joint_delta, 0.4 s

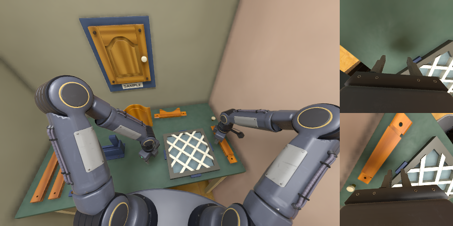R joints 18 43 18 99 -46 48 -32, 483 -239 82, 0 0 -100, -88 48 0, 23. L joints -3 35 9 129 -56 32 -55, 337 144 80, 1 1 -100, 88 -47 0, 60. Torso joints 576. Base. Camera 52 8 769, 67 7 -74, 11 -99 0

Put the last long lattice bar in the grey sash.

L534479499515502489465500 B500500500
